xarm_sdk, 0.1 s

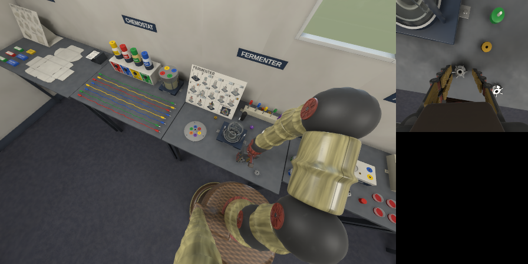R 372 28 810, -1 0 -100, 21 -98 0, 56. Base. Camera 33 217 1721, 40 17 -90, 40 -92 0
arm.set_servo_cartesian([371.6, 27.9, 809.6, 180.0, 0.6, 12.1])
arm.set_gripper_position(359)
base.move(0.0, 0.0, 0.0)

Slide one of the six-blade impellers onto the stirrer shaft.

arm.set_servo_cartesian([371.5, 28.3, 809.2, 180.0, 0.5, 12.1])
arm.set_gripper_position(192)
